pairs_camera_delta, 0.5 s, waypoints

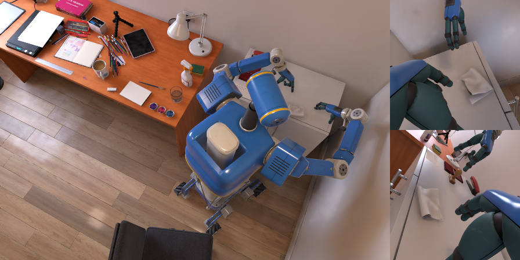R 763 -90 1685, -12 25 96, -63 -76 12, 96, tips 15 -12 123, 21 106 124, 4 106 126. L 529 -248 1704, -12 66 74, -98 -21 3, 72, tips 15 13 123, 15 -106 124, 7 -44 74. Base. Camera 2389, -1 -41 -91

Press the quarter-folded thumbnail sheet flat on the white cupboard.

done
